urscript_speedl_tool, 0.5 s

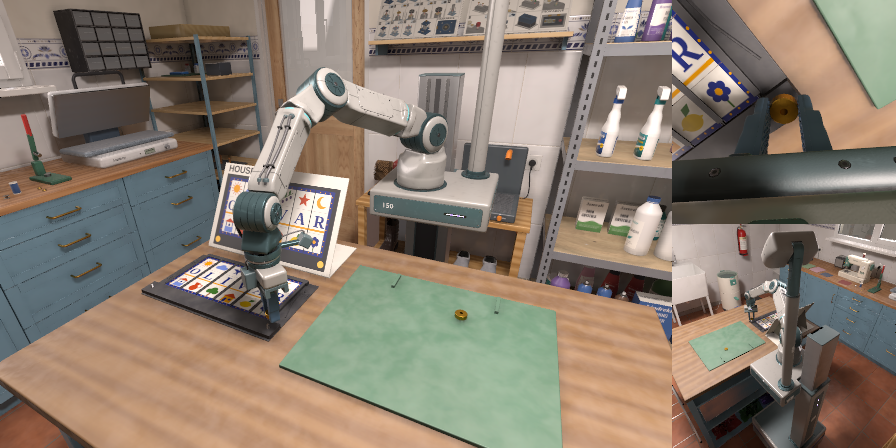R -150 482 601, 0 100 -1, 51 -1 -86, 24. Base. Camera 531, -1 43 90, 100 3 0

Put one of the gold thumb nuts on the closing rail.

speedl(in_tool([-0.013, 0.002, 0.012, 0.00, 0.00, 0.00]), a=5)
rq_move(255)
set_base([0.000, 0.000, 0.000])
